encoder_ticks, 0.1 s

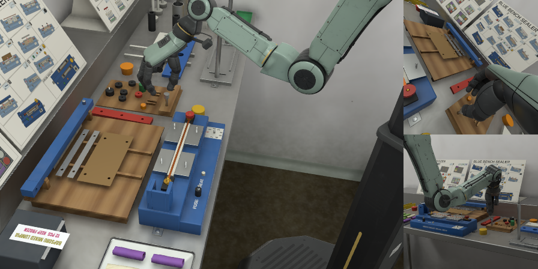R joints -21 11 100 26 -84 -42, 531 282 100, 0 0 -100, 40 92 0, 34, tips 19 30 149, 31 83 150, 9 83 150, -13 48 80. Torso joints 798. Base. Camera -379 912 855, 57 -50 -65, -63 -77 4
1809,2178,3182,2341,1092,1568,34,19,30,149,31,83,150,9,83,150,-13,48,80,798,0,0,2048

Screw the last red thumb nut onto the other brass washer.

1827,2221,3116,2386,1065,1467,34,20,29,149,31,83,150,9,83,150,-13,48,79,798,0,0,2048
